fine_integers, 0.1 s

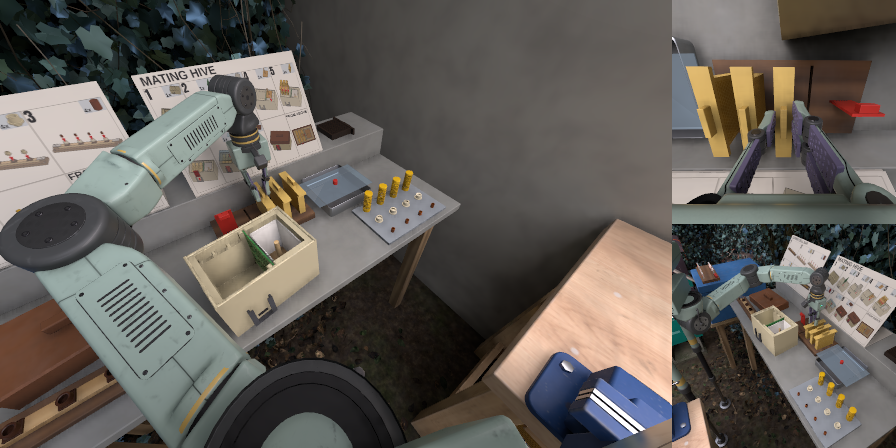R 800 41 123, 0 0 -100, -34 94 0, 21. Base. Camera 233 -21 548, 66 -18 -73, -26 -96 0
79959,4116,12254,5481,-30921,12,2074,0,0,0

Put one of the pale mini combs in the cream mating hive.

79962,4116,12246,5484,-30922,17,678,26,1,-1
